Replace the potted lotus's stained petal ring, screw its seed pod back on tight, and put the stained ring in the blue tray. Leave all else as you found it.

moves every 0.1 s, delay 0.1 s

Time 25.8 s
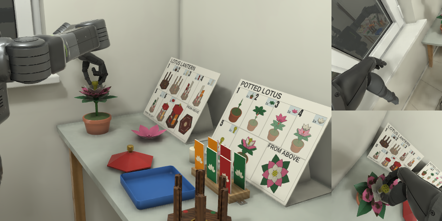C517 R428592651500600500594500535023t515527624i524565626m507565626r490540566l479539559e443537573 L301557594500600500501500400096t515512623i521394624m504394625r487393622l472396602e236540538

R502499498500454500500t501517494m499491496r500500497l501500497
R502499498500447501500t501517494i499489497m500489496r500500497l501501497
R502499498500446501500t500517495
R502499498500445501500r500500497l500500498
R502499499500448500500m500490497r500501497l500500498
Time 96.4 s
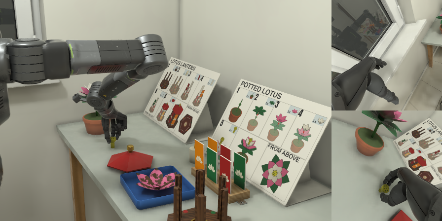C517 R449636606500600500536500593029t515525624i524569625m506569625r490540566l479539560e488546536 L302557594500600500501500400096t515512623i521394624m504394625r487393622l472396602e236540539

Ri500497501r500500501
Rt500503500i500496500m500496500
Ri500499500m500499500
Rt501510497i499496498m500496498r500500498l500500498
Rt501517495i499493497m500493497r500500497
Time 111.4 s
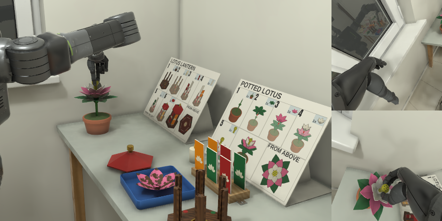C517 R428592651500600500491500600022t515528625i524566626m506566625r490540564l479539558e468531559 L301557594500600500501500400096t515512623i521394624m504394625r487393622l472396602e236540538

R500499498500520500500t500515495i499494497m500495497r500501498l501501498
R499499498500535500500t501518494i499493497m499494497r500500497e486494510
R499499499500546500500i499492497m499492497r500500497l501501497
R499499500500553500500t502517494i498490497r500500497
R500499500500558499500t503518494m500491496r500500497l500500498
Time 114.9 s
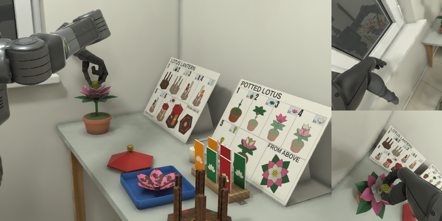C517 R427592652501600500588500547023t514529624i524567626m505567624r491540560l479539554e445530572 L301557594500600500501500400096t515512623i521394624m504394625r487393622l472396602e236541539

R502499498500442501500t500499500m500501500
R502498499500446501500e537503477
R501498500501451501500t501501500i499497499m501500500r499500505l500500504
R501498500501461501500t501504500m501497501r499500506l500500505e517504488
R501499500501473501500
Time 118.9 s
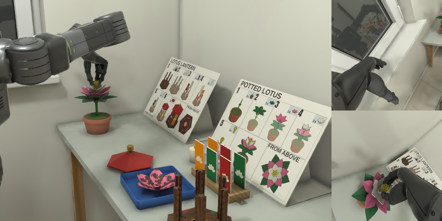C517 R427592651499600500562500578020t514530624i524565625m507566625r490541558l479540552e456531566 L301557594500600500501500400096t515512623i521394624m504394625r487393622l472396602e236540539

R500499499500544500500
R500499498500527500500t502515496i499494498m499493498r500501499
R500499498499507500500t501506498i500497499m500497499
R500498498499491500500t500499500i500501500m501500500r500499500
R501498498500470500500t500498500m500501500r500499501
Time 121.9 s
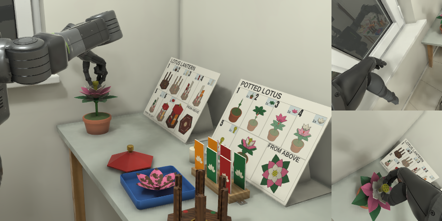C517 R427592651500600500565500576025t514528624i525567625m506568625r490540560l479540554e455531567 L301557594500600500501500400096t515512623i521394624m504394625r487393622l472396602e236540538

R501499499500449500500e528502480
R501499500501459501500t501503501i499500500m500496501r500500506l500499505
R501498500501471501500
Rt501500500m500496500
R500498499501503501500t500504499i499498500m500499499
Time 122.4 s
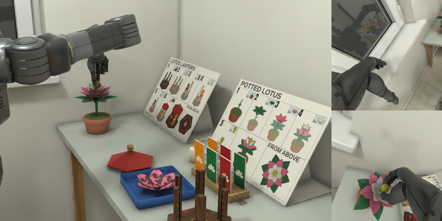C517 R428592651500600500491500600023t515529625i524567625m506567626r490540565l478539558e468533559 L301557594500600500501500400096t515512623i521394624m504394625r487393622l472396602e236540538

R499499499500520501500t500512496i499494498m500495497r500501498l501500498
R499499499500535500500t501519494i499491498m499492497r500500497
R499499499500546499500t502520494i499491498m499491497l501500497
R499499500500553499500i499491498r500500497l501500497
R499499500500558500500m500491496r500500497
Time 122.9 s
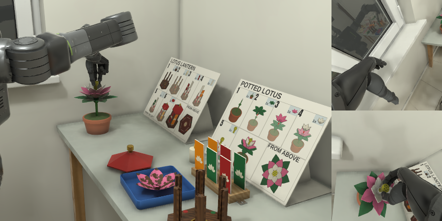C517 R428592651500600500530500595020t514531624i524566625m506566625r491540564l479539557e464530562 L301557594500600500501500400096t515512623i521394624m504394625r487393622l472396602e236540539

R499499500500560500500l500500498
R500499500500557499500r499500497l500500498
R499499499500541499500
R500499498500524499500t503513496i499494498m500494498r500500498
R500498498499504500500t501504499i500498499m500498499r500500501l500500501
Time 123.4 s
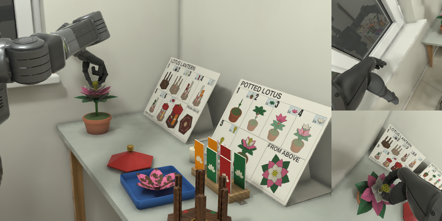C517 R427593652500600501595500532019t513531624i524565625m506566625r490540559l479539554e441532573 L301557594500600500501500400096t515512623i521394624m504394625r487393622l472396602e236540539

R501498498499486500500t500499500i500501500m500501500r501500502
R502498499500466500500t500498500i500501500
R502498499500450501500t500498500i500501500m500501500
R502499498500442501500t500498500i500502500m500501500
R502499498500441501500i500501500m500501500
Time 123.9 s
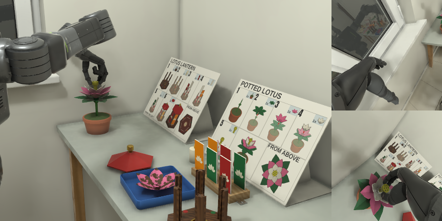C517 R427592652500600500578500562024t513528624i525567625m506568625r491540561l479539555e450530570 L301557594500600500501500400096t515512623i521394624m504394625r487393622l472396602e236540538

R502499498500445500500
R501499499500450501500t502500500i499500500r499500503l500500503e527505482
R501499500501460501500t502504500i499495500m500495500r499500505l500500505
R501499500501471501500t501504500
R501500499501488500500t500501500m500495500
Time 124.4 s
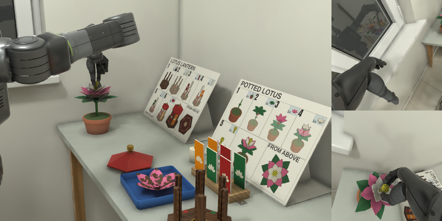C517 R428592651500600500499500600025t515528624i524567625m506568625r490540564l479539557e467532559 L301557594500600500501500400096t515512623i521394624m504394625r487393622l472396602e236540538

R501499499501504500500t500504499i500499499m500499499
R500500499500522500500t500512497i499496499m500496498r500501498l500500498
R499500498499537501500t501519494i499492498m500492497r500500497
R499499499500547500500t502519494i498491498m500491497l501500497
R499500500500554500500t503519494i498489497m500490496r500500497l501501497
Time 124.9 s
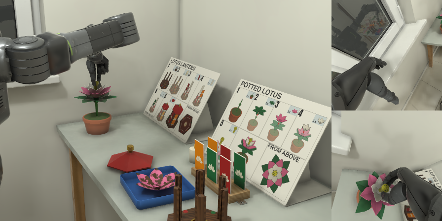C517 R428592651500600500515500599020t514530624i524566625m506566625r490540564l479539558e466531560 L301557594500600500501500400096t515512623i521394624m504394625r487393622l472396602e236540538

R499499500500558499500t503518494r500500497
R499499500500560499500r500500497l500500498
R499499499500556499500t503519494r500500497l500500498
R499499499500540500500
R500499498500523500500r500501497l500501498
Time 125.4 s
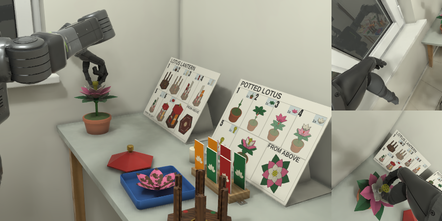C517 R427592652500600500591500542020t514530624i524565625m506565625r490540560l479540554e444531572 L301557594500600500501500400096t515512623i521394624m504394625r487393622l472396602e236540538

R500499498500510500500
hold
Rr500501499l500501498
hold
Rt503517495i499491497m500491497
R500499499499495500500t501508498i499496499m500496499l500500501
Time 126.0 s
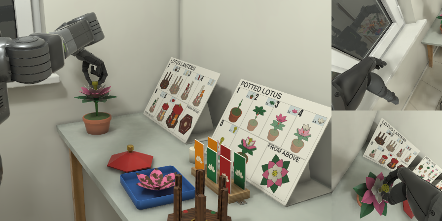C517 R427592652500600501597500522020t515531624i524565625m506566625r490541557l478541551e437533575 L301557594500600500501500400096t515512623i521394624m504394625r487393622l472396602e236540538

R500498499499488500500t500499500i499500500m500501500r500499500
R501498499500472500500i500501500l500499501
R501499499500455501500t499498500i500501500m500501500
R502499498500444501500t500498500i500502500m500501500
R502499497500442501500
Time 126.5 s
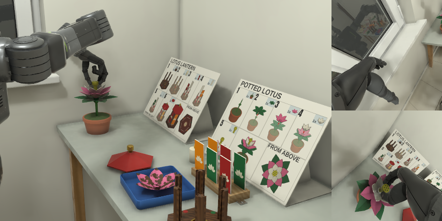C517 R427592652500600499583500556024t515529624i524567626m506568625r490541557l478541552e448530571 L301557594500600500501500400096t515512623i521394624m504394625r487393622l472396602e236540538

R502498498501445501500t500499500i500501500m500501499
R502499499501448501500
R502499500501455501500t500503500i500495500m500495500r500500509l501498508e522506485
R502498500501467501500t500504500i500494499m500496500
R501497500501481501500m500496500
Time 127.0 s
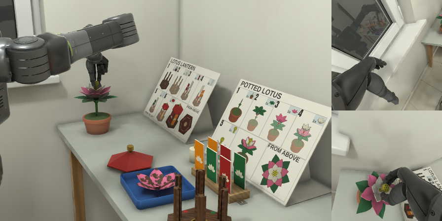C517 R428593651500600500504500600025t515528624i524568626m506568625r491540559l478540553e467532560 L301557594500600500501500400096t515512623i521394624m504394625r487393622l472396602e236540538

R500498499500498500500t500504499m500499499
R500499499500514500500t500512496i499495498m500496498r499500498l500501498
R500499499500531500500t501519494i498491498m500492497l501500497e490499508
R500499499500544500500t502520494m500491497r500500497l501500497
R500499500500552500500i498490497r500500497l501501497
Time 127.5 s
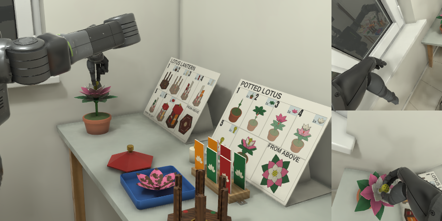C517 R428593651500600500508500600020t515530624i524565625m506566625r490540564l479539558e467532560 L301557594500600500501500400096t515512623i521394624m504394625r487393622l472396602e236540538

R500499500500555499500t502518494l501500497
R500499500500557499500r500500497l500500498
R500499499500555499500r500500497l500500498
R500499499500543500500
R500499498500526500500t502515495i499493498m500493497l500500498e469502511 Le500499500
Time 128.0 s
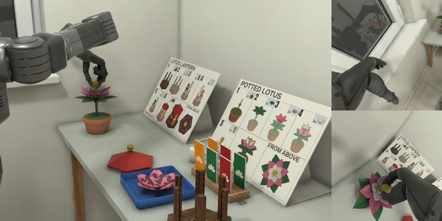C517 R427593652500600500586500551020t515530624i524564625m506566625r490540560l479539554e447532571 L301557594500600500501500400096t515512623i521394624m504394625r487393622l472396602e236540538

R500498498500507500500t501506498i500497499m500497499r500500501l501500500
R500498498500490500500t500499500i499500500m500501500l500500501
R501498498500470500500t500498500i500501500
R502498498500454500500t499498500i500501500m500501500
R502499498500446501500t499498500i500501500m500501500
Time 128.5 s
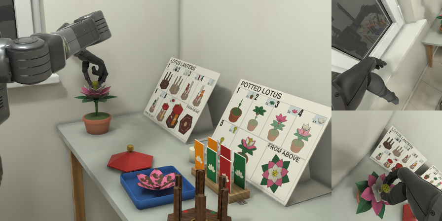C517 R427592652500600500588500548023t515529624i524567625m506567625r490540560l479539554e445531572 L301557594500600500501500400096t515512623i521394624m504394625r487393622l472396602e236540538

R501499498500444501500
R501499499500446501500t500499500
R501499499500449501500e529504480
R501499500501458501500t501504500i500494500m500495500r500500506l500500506
R502498500502470500500
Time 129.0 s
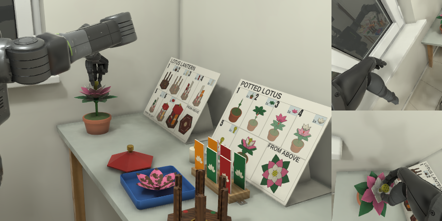C517 R428592651500600499514501599026t515527624i524568626m506569625r490540560l478540554e466531561 L301557594500600500501500400096t515512623i521394624m504394625r487393622l472396602e235540538

R501499499501487500500m500495500
R501499499500503501500t500504499i499498499m500499499l501500501
R500500499500520501500t500512497i499494498m500496498r500500498l501500498e495500504
R499500498500536500500t500519494i498491497m500493496r500500497
R499499499500546500500t501519494i499490497m500492497l501500497
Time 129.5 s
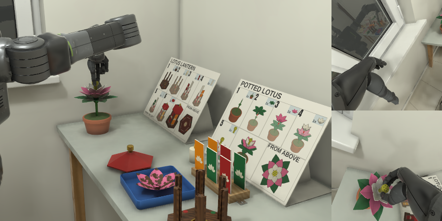C517 R428592651500600500499500600021t515529624i524565626m506566625r490540565l479539559e468532559 L301557594500600500501500400096t515512623i521394624m504394625r487393622l472396602e235540538

R499499500500553500500t502518494i498489496m500490496r500500497
R500499500500556499500r500500497l500500498
R500499499500556499500i498489497l500500498
R499499499500552499500t503519494r500500497l500500498
R499499499500538500500
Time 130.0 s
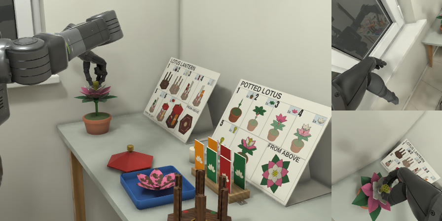C517 R427593652500600500578500562020t514530624i524564625m506565625r490540561l479539556e451531569 L301557594500600500501500400096t515512623i521394624m504394625r487393622l472396602e236540538

R499499498500521500500t502512497i499493498m500494498
R500498498500502500500t501503499i500498499m500498499r500500501l500500501
R500498498499484500500t500499500i500501500m500501500
R501499498499465500500t500498500i499501500m500501500
R501499498500451500500t499498500i499501500m500502500e545489479
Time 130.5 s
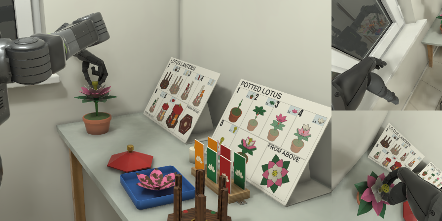C517 R427593652500600500592500539022t515529624i525566626m506567625r491540560l479539555e443532573 L301557594500600500501500400096t515512623i521394624m504394625r487393622l472396602e236540538

R501499498500445501500i500501500
R501498499500444501500
R502500499500447501500t500499500i500500499
R502499499501451501500t501501500i500497499m500498500r500500506l500500504e527506482
R501499500501462501500t501504500i499495500m500495500
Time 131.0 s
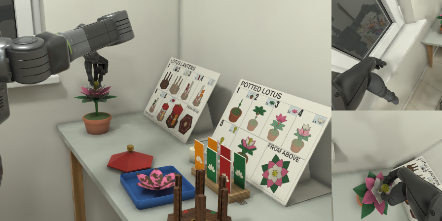C517 R428592651500600499525501597026t514527624i524567626m506569625r491540560l479539555e464531562 L301557594500600500501500400096t515512623i521394624m504394625r487393622l472396602e235540538

R501498500501475501500i500501500
R500498499501492500500t500499500i499500500m500498500
R501498499501508500500t500506499i499497499m500498499r499500499
R500499499500525500500t500514496i499492498m500494497r500500497l500500498e493501506
R499500499499539500500t501517495i499491498m499493497l501500497
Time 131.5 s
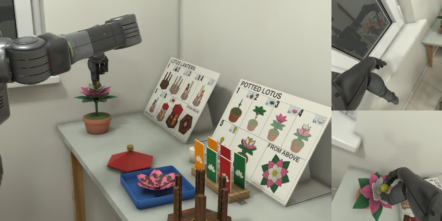C517 R428592651500600500493500600023t515528624i523566625m506566626r490540566l479539559e468532559 L301557594500600500501500400096t515512623i521394624m504394625r487393622l472396602e236540538

R499500499500549500500t502517495m499493497r500500497
R499499499500553500500t503518494i499491497m500492497r500500497l501501498
R499499500500556499500m500492497r500500497l500500498
R499499500500557499500t503518494i498490497m500491497r500500497l500500498
R499499499500549499500r500500497l500500498
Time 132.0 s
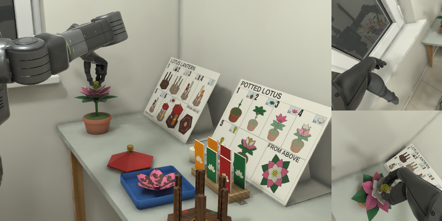C517 R428593651499600500569501573020t514530624i524565625m506565625r490540561l479540555e455531568 L301557594500600500501500400096t515512623i521394624m504394625r487393622l472396602e236540538

R499499499500534499500e462504514
R500499499500515500500t502509498i500495499m500495499r500500499
R500498498500497500500t500499500i501500500m500499500r500500501l500500501
R501498499500478500500m500501500
R501499499499460500500t500498500i500501500m500501500
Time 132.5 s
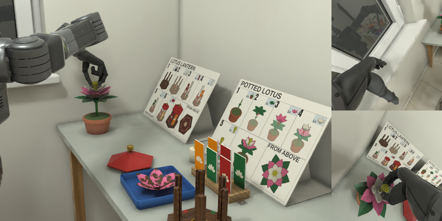C517 R427593651500600500594500533021t514530624i524566625m506566625r491540559l479540554e441532573 L301557594500600500501500400096t515512623i521394624m504394625r487393622l472396602e236540538

R501499498499448501500m500501500
R501499498500444501500m500501499
R501498498501446501500
R502499499500449500500e532503478
R502499499500454500500t501502500i499497500m500497500r499501506l500499505
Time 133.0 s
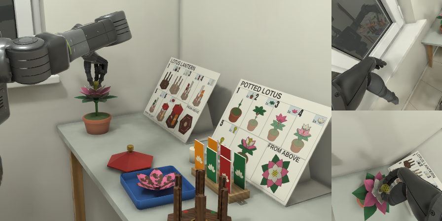C517 R427592651500600500537500593025t514528624i524567625m506568625r491540560l478540554e462531563 L301557594500600500501500400096t515512623i521394624m504394625r487393622l472396602e235540538

R501499500501465501500t501503500i499495500e514505490
R501499500501478501500m500496501
R501499499500489501500t500504499i500498499m500500499r500500501
R501499499t500512497i499495498m500497498r500500498l501500498
Rt501519494i499492497m500494497r500500497
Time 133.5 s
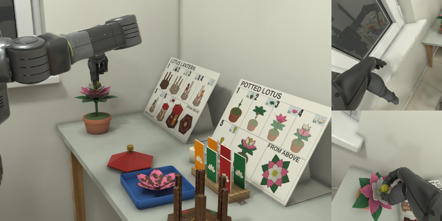C517 R428592651500600500485500599022t515528624i524565626m506566625r490540566l478539559e469533558 L301557594500600500501500400096t515512623i521394624m504394625r487393622l472396602e235540538

Rt501519494i499491497m500493497r500500497l501501497
Rt501519494i499490497m500492497r500500497l501501497
R500498499501505500500t500515495i499492498m500494498r500500497
R500498499501511500500t500512497i499493499m500496499r500500497l500500498
R500499499500523500500r500501497l500500498
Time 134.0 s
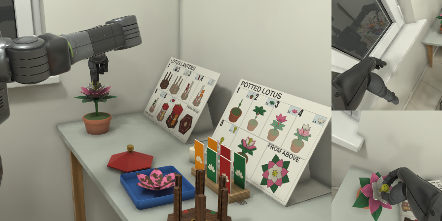C517 R428593651500600500487500599020t515530624i524565625m506565624r490540561l479540555e469533558 L301557594500600500501500400096t515512623i521394624m504394625r487393622l472396602e235540538

R500499499499537500500l500500498
R500500499499547500500m500495498r500501497l500501498
R499500499500554499500t501513496i498493498m500494498l500501498
R500500499500558499500t502515495i498492497r500501498
R500500500500560499500t502517495i498491497m500492498l500501499
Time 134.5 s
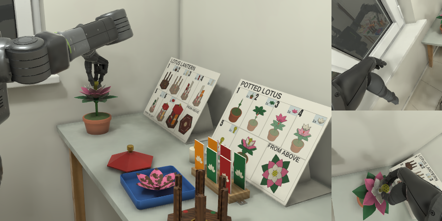C517 R427593651499600500550501587020t514530624i524565626m506566625r490541557l478541552e459529565 L301557594500600500501500400096t515512623i521394624m504394625r487393622l472396602e236540538

R500499499500555500500t503518494m499492497r500501499
R499499498500539500500t503519494r500501499
R500499498500521500500t502512496i499494498m500495498
R500499498500502500500t500502500i500498500m501499500r500500501
R501498498500484500500t500499500i499500500m501500500r500499501
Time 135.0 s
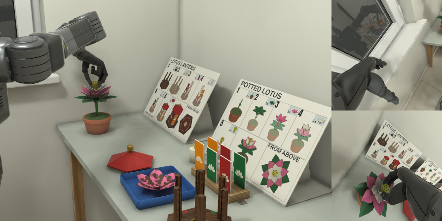C517 R427593652500600500597500526020t514531624i524565625m506566625r490543556l478542551e438532574 L301557595500600500501500400096t515512623i521394624m504394625r487393622l472396602e236540538

R501498498500464500500t500498500i500501500m500501500
R501499498500448500500t499498500i500501500m500502500
R502499498500442500500
R502499498500442501500t500499500
R501499499500446501500i500500499m500499500
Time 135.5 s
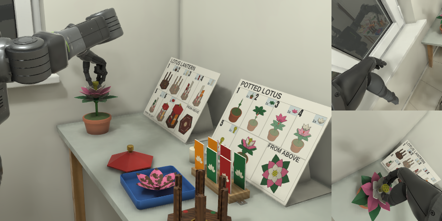C517 R427593651501600500562500578025t513528624i524567626m507569625r490542557l478542551e456529567 L301557594500600500501500400096t515512623i521394624m504394625r487393622l472396602e235540538

R501499499500450501500t502500500i499498499m500499500r500499504l501498504e527506482
R501498500501460501500t502504500m500495500r500499509l501497509
R501498500501472501500i499500500m499500500l501498508
R501498499501485501500t500499500m499500500
R501498499501494500500t500507498i500497499m500497498r499500500l500501500
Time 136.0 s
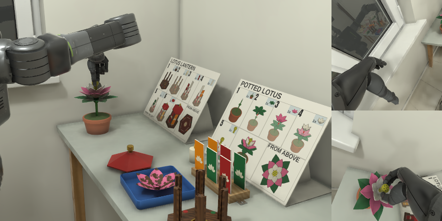C517 R428593651500600500490500599023t515528624i524567625m506567625r490540564l479539559e468532559 L301557594500600500501500400096t515512623i521394624m504394625r487393622l472396602e236540538

Rt501514496i499492498m500493497r500500497l500500497
R500499500500500500500t501512497i499493499m500494498
Rr500500497l501500497
R500498499t501512497r500500497l501501498
R500499499500502500500t502516495i499492498m500494498l501501498
